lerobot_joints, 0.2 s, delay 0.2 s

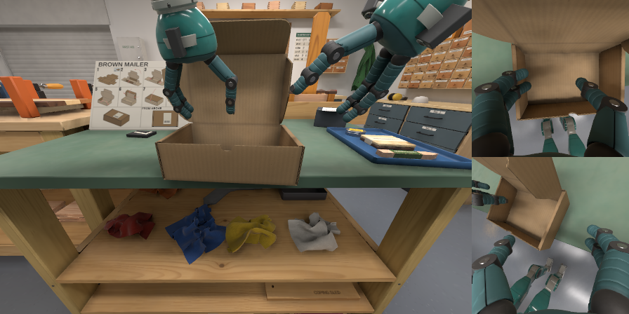R joints 62 72 -26 126 -97 72 -44, 475 -153 994, 38 47 -80, 38 -86 -33, 114, tips 0 -66 146, 12 65 146, -12 65 147. L joints 92 49 -55 110 -112 91 -22, 528 60 974, 39 -13 -91, -17 -98 6, 73, tips 0 50 146, 12 -42 147, -12 -39 147. Torso joints 440. Base. Head 0 24. Camera 196 -1 1012, 91 0 -41, 0 -100 0
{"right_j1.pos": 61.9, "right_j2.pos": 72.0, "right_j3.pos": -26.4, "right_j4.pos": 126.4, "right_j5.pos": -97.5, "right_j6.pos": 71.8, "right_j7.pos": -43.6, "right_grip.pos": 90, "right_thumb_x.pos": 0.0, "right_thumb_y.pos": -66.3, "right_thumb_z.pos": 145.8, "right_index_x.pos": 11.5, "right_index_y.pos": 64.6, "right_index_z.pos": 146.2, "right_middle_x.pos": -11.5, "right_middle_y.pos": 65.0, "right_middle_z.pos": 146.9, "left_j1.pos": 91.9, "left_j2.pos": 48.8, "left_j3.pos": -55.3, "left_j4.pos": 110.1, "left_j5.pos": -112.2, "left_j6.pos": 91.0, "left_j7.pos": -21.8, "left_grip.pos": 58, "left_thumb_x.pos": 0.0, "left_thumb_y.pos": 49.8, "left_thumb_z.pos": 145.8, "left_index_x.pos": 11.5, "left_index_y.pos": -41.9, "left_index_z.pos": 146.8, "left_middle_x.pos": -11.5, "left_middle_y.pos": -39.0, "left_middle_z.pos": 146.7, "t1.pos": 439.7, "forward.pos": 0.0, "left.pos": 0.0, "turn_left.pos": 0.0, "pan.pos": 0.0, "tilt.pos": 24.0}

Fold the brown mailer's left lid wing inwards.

{"right_j1.pos": 87.7, "right_j2.pos": 49.7, "right_j3.pos": -50.5, "right_j4.pos": 123.8, "right_j5.pos": -115.7, "right_j6.pos": 99.8, "right_j7.pos": -5.1, "right_grip.pos": 90, "right_thumb_x.pos": 0.0, "right_thumb_y.pos": -65.7, "right_thumb_z.pos": 145.3, "right_index_x.pos": 11.5, "right_index_y.pos": 64.5, "right_index_z.pos": 146.4, "right_middle_x.pos": -11.5, "right_middle_y.pos": 64.0, "right_middle_z.pos": 146.3, "left_j1.pos": 76.2, "left_j2.pos": 66.4, "left_j3.pos": -40.2, "left_j4.pos": 103.8, "left_j5.pos": -87.3, "left_j6.pos": 75.4, "left_j7.pos": -60.9, "left_grip.pos": 44, "left_thumb_x.pos": 0.0, "left_thumb_y.pos": 38.0, "left_thumb_z.pos": 145.8, "left_index_x.pos": 11.5, "left_index_y.pos": -33.1, "left_index_z.pos": 146.3, "left_middle_x.pos": -11.5, "left_middle_y.pos": -33.2, "left_middle_z.pos": 146.3, "t1.pos": 439.3, "forward.pos": -0.1, "left.pos": -0.1, "turn_left.pos": 0.0, "pan.pos": 0.0, "tilt.pos": 23.9}
